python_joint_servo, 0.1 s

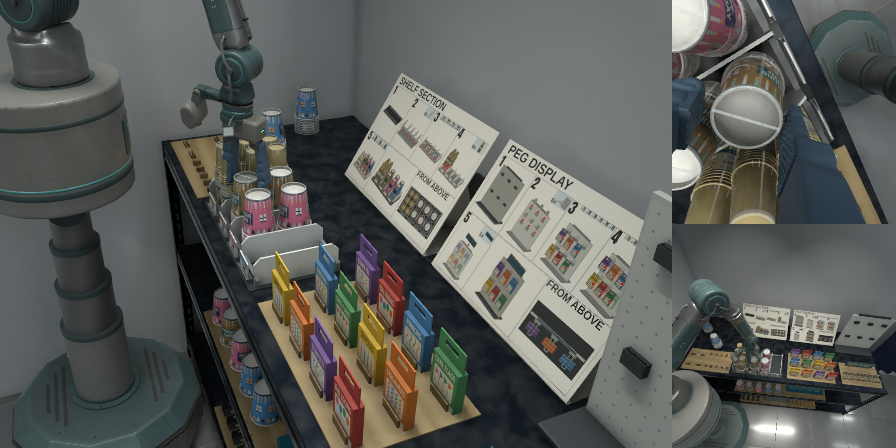R joints 41 45 119 1 22 -86, 361 -281 129, -8 7 -99, -70 70 11, 64. Torso joints 368. Base. Camera 80 -1509 746, 34 79 -51, 92 -38 2
arm.servo_j([0.707, 0.791, 2.073, 0.010, 0.384, -1.504])
arm.gripper.move(0.064)
torso.move(0.368)
base.move(0.000, 0.000, 0.000)

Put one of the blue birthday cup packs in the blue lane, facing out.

arm.servo_j([0.698, 0.689, 2.094, 0.006, 0.466, -1.509])
